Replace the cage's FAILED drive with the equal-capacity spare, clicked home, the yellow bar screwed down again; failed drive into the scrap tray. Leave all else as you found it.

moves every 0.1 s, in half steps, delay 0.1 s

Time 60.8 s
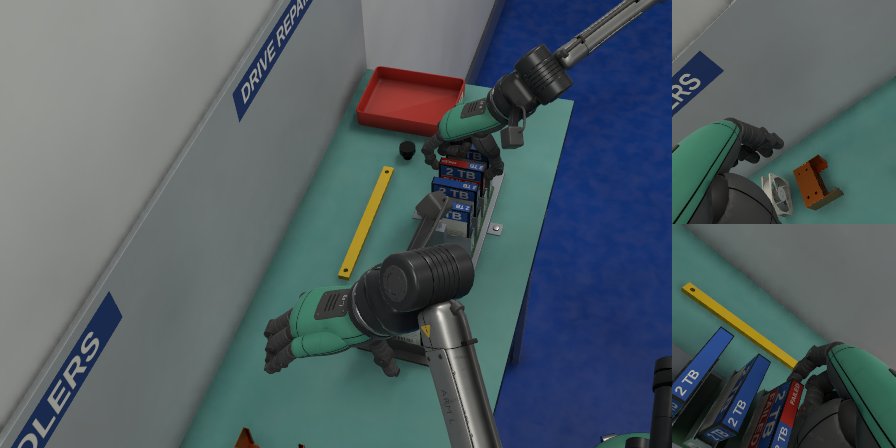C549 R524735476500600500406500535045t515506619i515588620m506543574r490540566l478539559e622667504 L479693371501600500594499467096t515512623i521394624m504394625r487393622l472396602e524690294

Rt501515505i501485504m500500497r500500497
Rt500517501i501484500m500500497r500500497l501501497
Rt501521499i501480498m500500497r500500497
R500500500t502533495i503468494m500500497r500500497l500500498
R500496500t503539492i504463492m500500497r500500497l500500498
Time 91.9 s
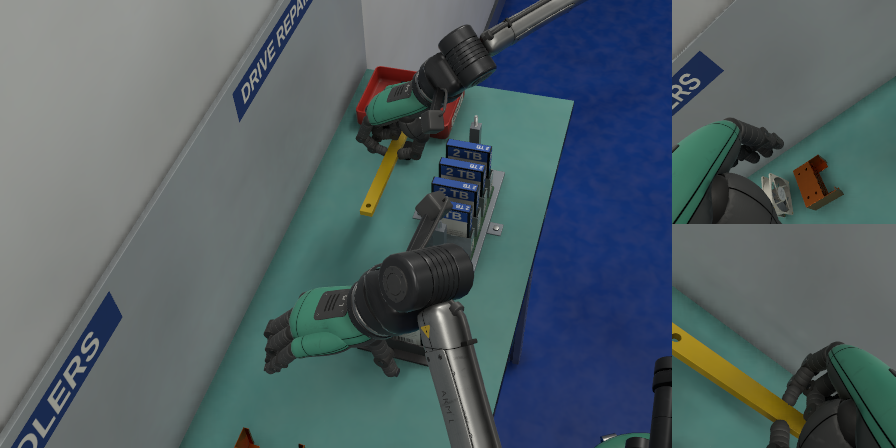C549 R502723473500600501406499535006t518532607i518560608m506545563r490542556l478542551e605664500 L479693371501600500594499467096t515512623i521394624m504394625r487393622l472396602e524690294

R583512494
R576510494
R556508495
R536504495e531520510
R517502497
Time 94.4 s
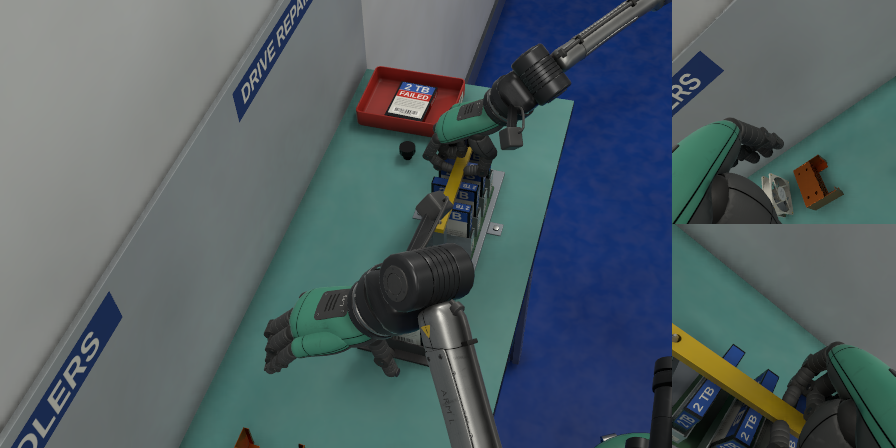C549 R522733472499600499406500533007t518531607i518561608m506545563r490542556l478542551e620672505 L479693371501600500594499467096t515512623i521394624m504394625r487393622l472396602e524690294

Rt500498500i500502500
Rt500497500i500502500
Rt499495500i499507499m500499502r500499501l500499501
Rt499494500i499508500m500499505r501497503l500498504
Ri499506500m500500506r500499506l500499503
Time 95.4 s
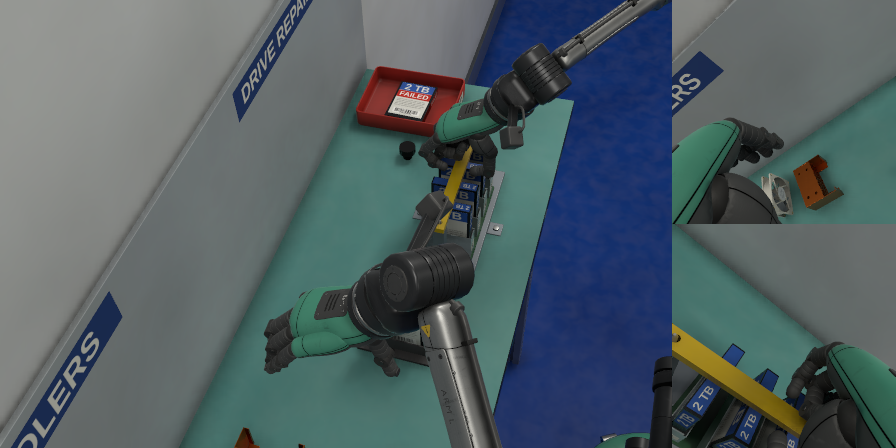C549 R522732472499600499406500533019t517523607i517571608m506544574r490540564l478539558e621672505 L479693371501600500594499467096t515512623i521394624m504394625r487393622l472396602e524690294

R498456500r500500502
R500450498502502498500
R500452498
R500464500
R500476500500502500500
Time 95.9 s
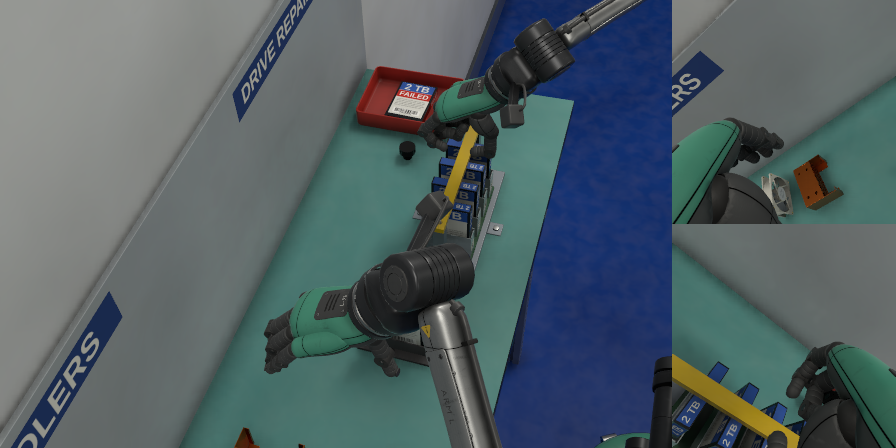C549 R522721472500600500406500534019t517523607i517571608m506544574r490540566l478539560e621668504 L479693371501600500594499467096t515512623i521394624m504394625r487393622l472396602e524690294

hold
R500496500
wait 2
Rt500500501i500501502m500500501
Rt500495508i500508510m499501512
Rt500483516i501521516m498514534
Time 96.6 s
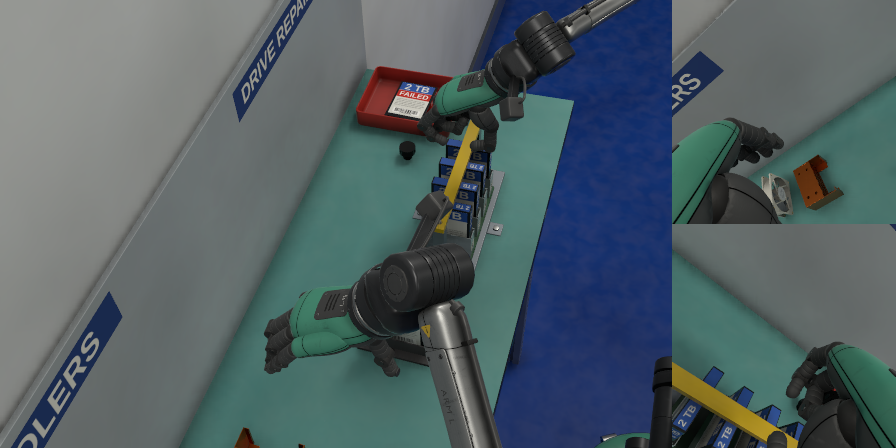C549 R522719472500600500406500535022t517522610i517574612m506543578r490540566l478539560e621668504 L479693371501600500594499467096t515512623i521394624m504394625r487393622l472396602e524690294

Rt500472515i504529513m499544547
Rt499472507i507523505m501557535
Rt498484500m502545513
Rt498492498i503503499m502523501
hold
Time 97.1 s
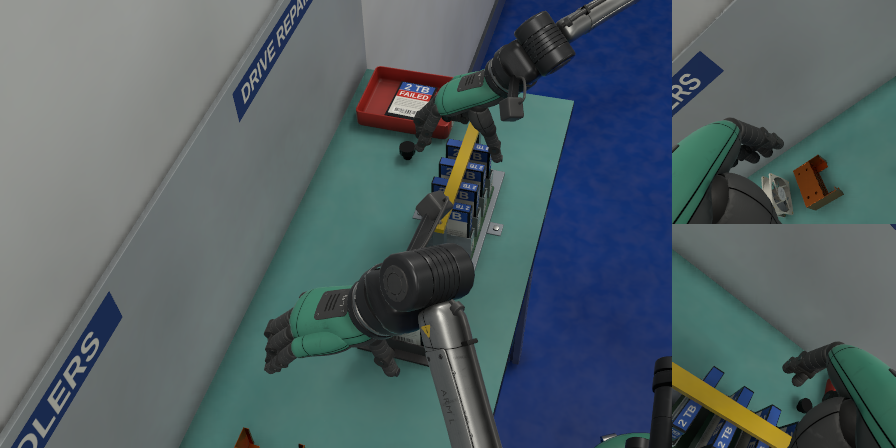C549 R522719472500600500406500535096t516489623i523604625m506603625r490540566l478539560e621668504 L479693371501600500594499467096t515512623i521394624m504394625r487393622l472396602e524690294

Rm500503500
hold
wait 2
R493500513t500510502i500498500m500496500
R486500532t500516502i500492500m500490500
R473500558t500516501i501492499m500488500
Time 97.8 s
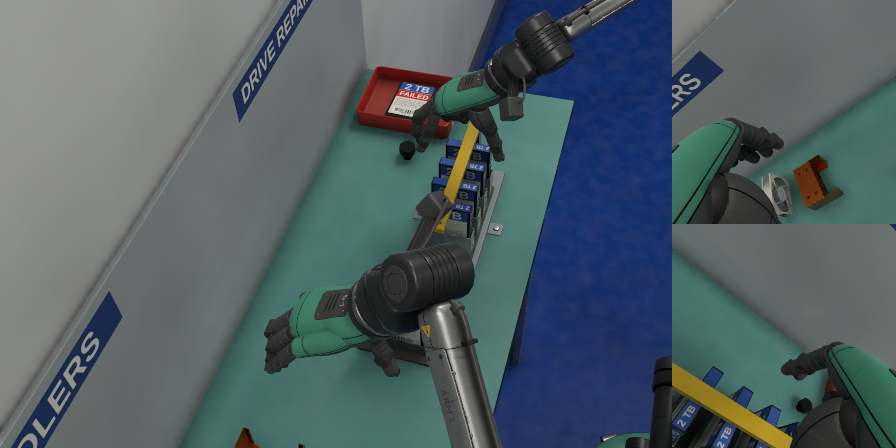C549 R521719474500600500406500535093t515493624i523599626m506604625r490540566l478539560e621668504 L479693371501600500594499467096t515512623i521394624m504394625r487393622l472396602e524690294

R462500580t500512500i501494499m500488500e495510503
R455500595t499511500i500492499m500488500e487508502
R454502599t499513500i500489500m500488500e480508500
R457504596t500506500i500489500m500488500
R461514588t500503500i500489500m500489500
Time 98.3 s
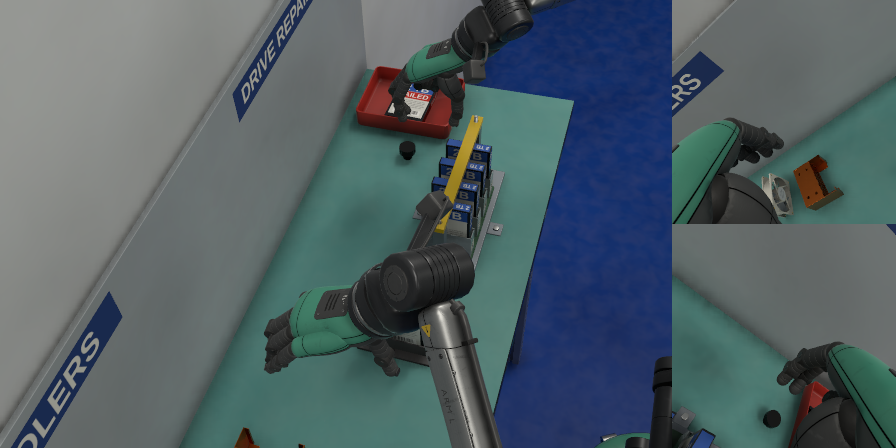C549 R511720496500600500406500535053t515515625i524584625m506583626r490540566l478539560e617670504 L479693371501600500594499467096t515512623i521394624m504394625r487393622l472396602e524690294

R468534569t500502500i500495500m500495500
R477558546i500496500m500497500
R489580524t500503500i500498500
R496588509t501503499i500497499m500497499e488510500
R502572500t500502500i500499500m500499500e490502498
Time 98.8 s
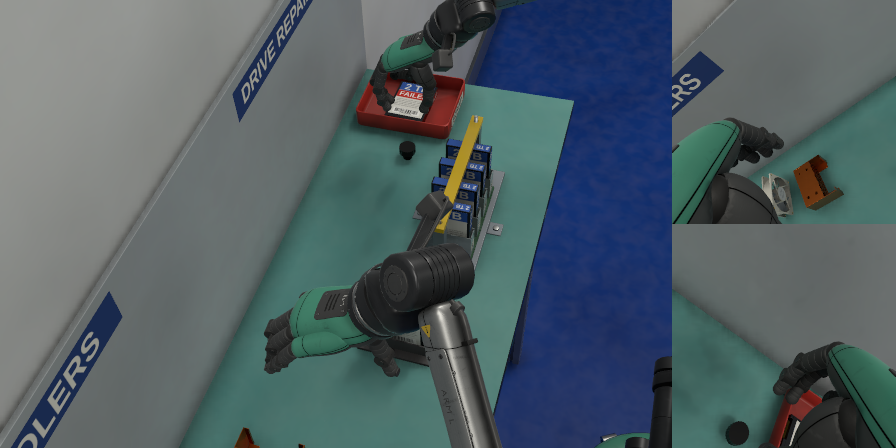C549 R504731510500600500406500535042t515517625i524575626m506575626r490540566l478539560e612672504 L479693371501600500594499467096t515512623i521394624m504394625r487393622l472396602e524690294

R502546498e494502499
R500522498e496508501
Re498506502
hold
hold
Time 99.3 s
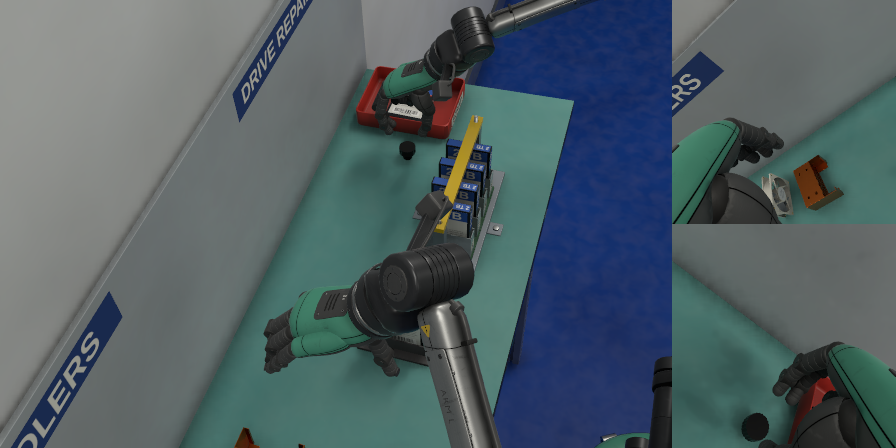C549 R504742510500600500406500535040t515519625i524574625m506574625r490540566l478539560e610673504 L479693371501600500594499467096t515512623i521394624m504394625r487393622l472396602e525689294

R502510498
R500520500e493494497
R502532500e485492495
R502538500e489496496
R502538500e488502498
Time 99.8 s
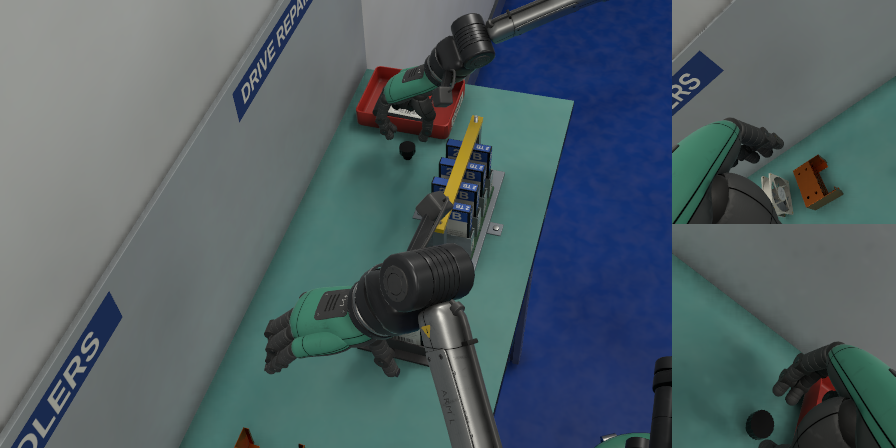C549 R504746510500600500406500535040t515519625i524574625m506574625r490540566l478539560e609672503 L479694371501600500594499467096t515512623i521394624m504394625r487393622l472396602e524690294

R502532500e484502497
R500520500e491496496
R502516500t500503500i500497500m500497500e493496497
R500508500t500505500i500495500m500495500e493494497
Rt500505500i500495500m500495500e496494497
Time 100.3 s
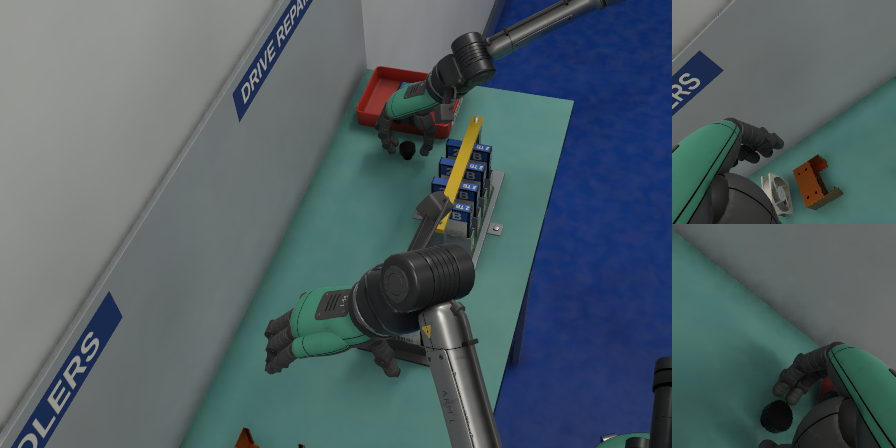C549 R505754510500600500406500535036t515521625i524572626m506572626r490540566l478539560e605672502 L479694371501600500594499467096t515512623i521394624m504394625r487393622l472396602e524690294

Rt500505500i500495500m500495500
Rt500505500i500495500m500495500
Rt500505500i500494500m500494500
Rt500505500i500494500m500494500
Rt500504499i500498499m500498499
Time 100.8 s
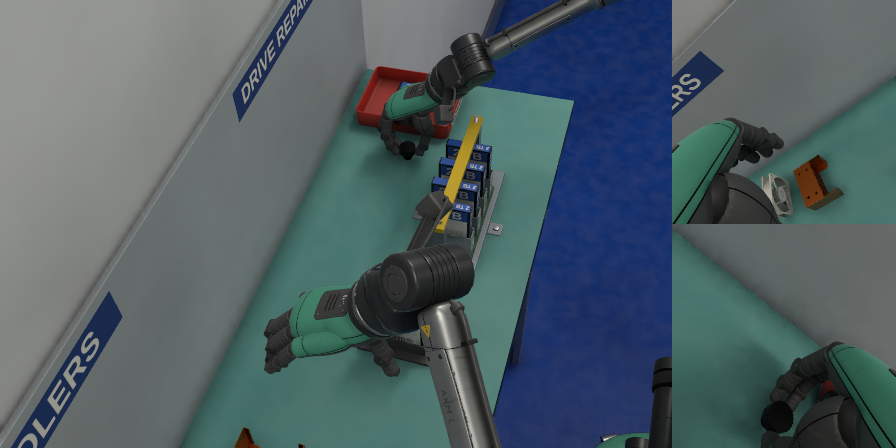C549 R504754510500600500406500535023t515527625i524566626m506565626r490540566l478539560e605671502 L479693371501600500594499467096t515512623i521394624m504394625r487393622l472396602e524690294

Rt501511497i499496498m500497498r500501499l501501499
Rt502517495i499494498m500494497r500500497l501500497
Rt502518495i498492498m500492497r500500497l501500497
Ri498490498m499491497r500500497l501500497
R500490500i498490497r500500497l501500497
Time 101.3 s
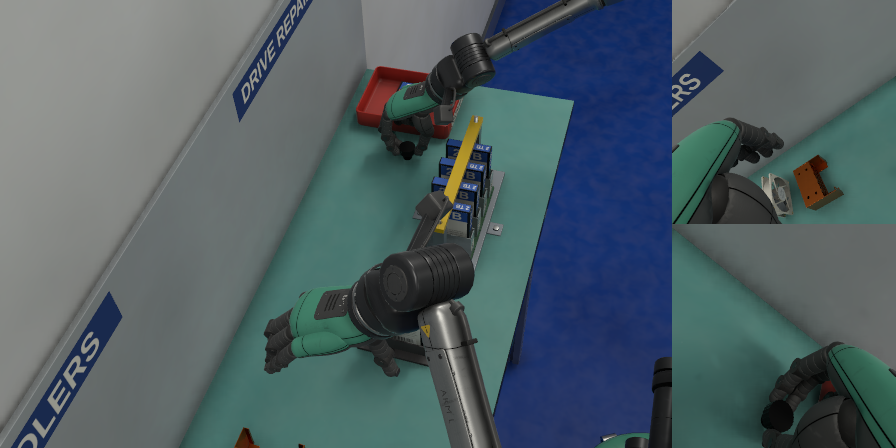C549 R505754510500600500406500535020t515529624i524565626m506564625r490540563l479539557e605671502 L479693371501600500594499467096t515512623i521394624m504394625r487393622l472396602e524690294

R500476500i499490497r500500497
R500448498t501518495r500500497l500500498
R500422498
R498406500r500501498l500501498
R500400500
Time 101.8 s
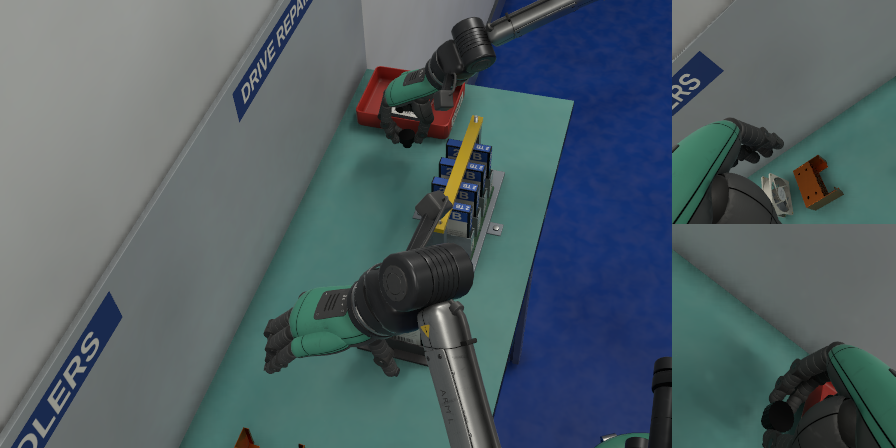C549 R505745510500600500406500535020t514529624i524564626m505564625r490540559l479539554e608669502 L479693371501600500594499467096t515512623i521394624m504394625r487393622l472396602e524690294

R502400498
R507406495r500501499l500501499
R525428488
R545452478
R568478466t503518494r499501499l500501499e566520515
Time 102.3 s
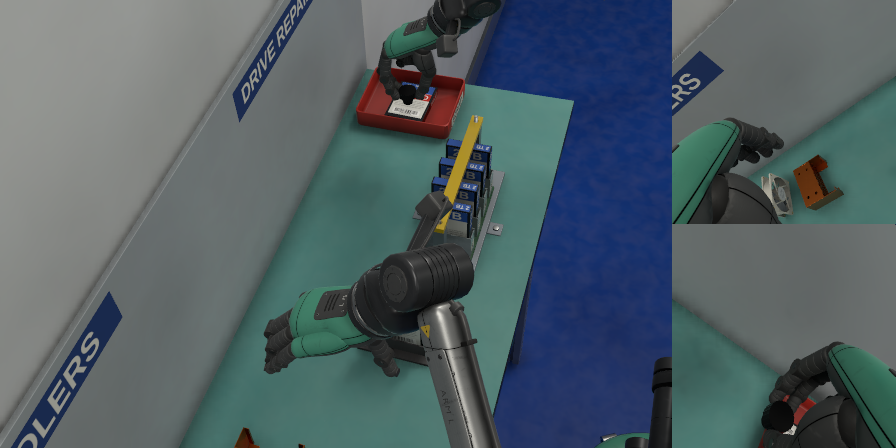C549 R507721509499600500406499535020t514529624i524564626m505564625r490541557l479541552e615663502 L479693371501600500594499467096t515512623i521394624m504394625r487393622l472396602e524690294

R581494459e578538517
R586504458e579554515
R579510460
R557506470
R536504481
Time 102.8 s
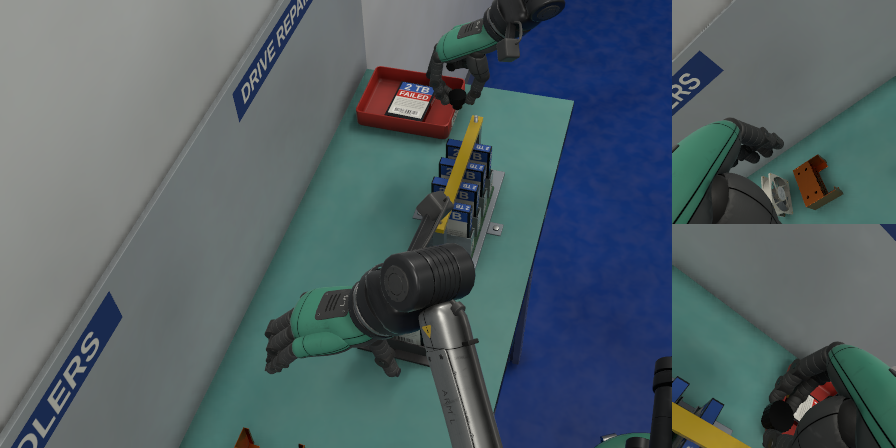C549 R528719498499600500406499535020t515529624i524564626m505564625r490542556l478542551e636676505 L479693371501600500594499467096t515512623i521394624m504394625r487393622l472396602e524690294

R518502491
hold
R500500500
hold
hold
